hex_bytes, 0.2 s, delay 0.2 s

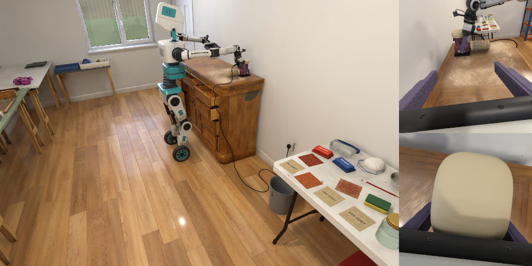R 418 692 2333, 34 93 14, 39 0 -92, 98. L 169 545 2698, 50 31 -81, -85 1 -52, 128. Base. Camera 1669, -2 52 86, 100 4 0

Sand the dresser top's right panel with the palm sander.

8268E080D800800800507800800800800800800000800800800
